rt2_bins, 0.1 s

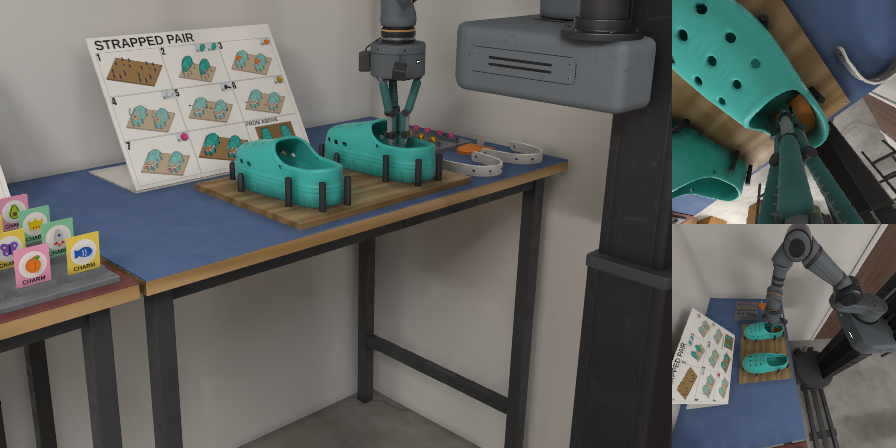R 518 -106 64, -1 -1 -100, -1 -100 1, 4. Base. Camera -588 1031 449, 71 -63 -32, -66 -75 0

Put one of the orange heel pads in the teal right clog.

0 129 128 129 128 127 128 255 128 128 128
